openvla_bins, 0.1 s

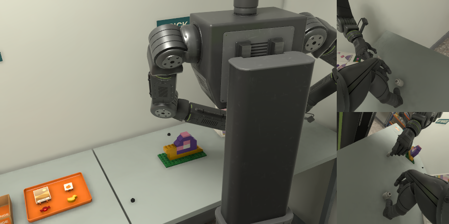R 495 129 1431, 3 89 46, -97 13 -19, 25, tips 13 14 91, 13 65 91, 5 37 62, -8 34 55, -18 33 50. L 354 184 1334, 3 89 46, -91 22 -36, 25, tips 13 -13 91, 13 -66 91, 5 -36 63, -9 -34 55, -18 -33 50. Base. Camera 817, -3 -89 -46

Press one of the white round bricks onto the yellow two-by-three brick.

128 128 128 128 128 128 78 128 128 128 128 128 128 128 128 128 128 128 128 128 128 128 128 128 128 128 128 128 79 128 128 128 128 128 128 128 128 128 128 128 128 128 128 128 128 128 128
